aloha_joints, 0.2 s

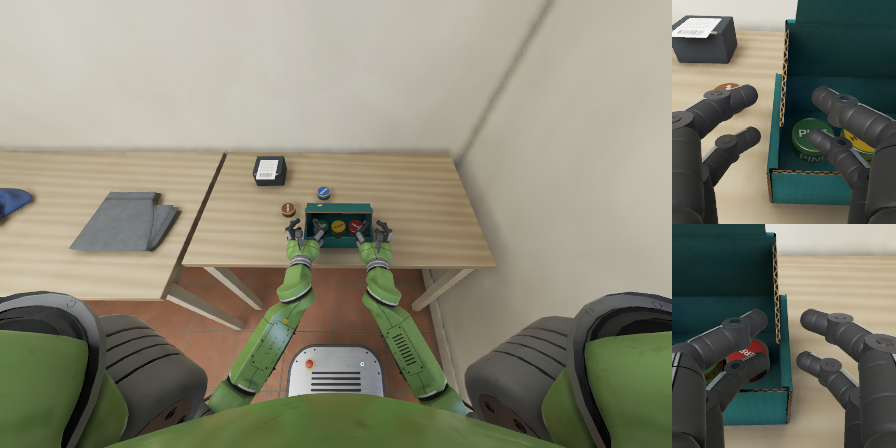R joints -26 -38 24 110 -41 -40 152, 503 -118 107, 97 -3 -26, -2 -100 4, 24, tips 19 -19 147, 18 20 146, -18 18 146, -18 -20 146. L joints -29 -40 31 106 -40 -43 155, 507 97 112, 96 0 -27, 0 -100 0, 39, tips 19 28 146, 18 -27 146, -18 -27 146, -18 28 147. Torso joints 692. Base. Head 0 56. Camera 103 0 726, 56 0 -83, 0 -100 0
[-0.505, -0.690, 0.533, 1.858, -0.701, -0.748, 2.697, 0.31, 0.019, 0.028, 0.146, 0.018, -0.027, 0.146, -0.018, -0.027, 0.146, -0.018, 0.028, 0.147, -0.452, -0.665, 0.426, 1.924, -0.722, -0.706, 2.657, 0.19, 0.019, -0.019, 0.147, 0.018, 0.020, 0.146, -0.018, 0.018, 0.146, -0.018, -0.020, 0.146, 0.692, 0.000, 0.000, 0.000, 0.002, 0.979]

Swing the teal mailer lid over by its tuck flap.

[-0.592, -0.818, 0.699, 1.968, -0.443, -1.043, 2.487, 0.33, 0.019, 0.029, 0.146, 0.018, -0.029, 0.146, -0.018, -0.029, 0.146, -0.018, 0.029, 0.147, -0.446, -0.783, 0.622, 2.014, -0.344, -1.080, 2.409, 0.19, 0.019, -0.020, 0.147, 0.018, 0.020, 0.146, -0.018, 0.020, 0.146, -0.018, -0.021, 0.146, 0.692, 0.000, 0.000, 0.000, 0.001, 0.979]
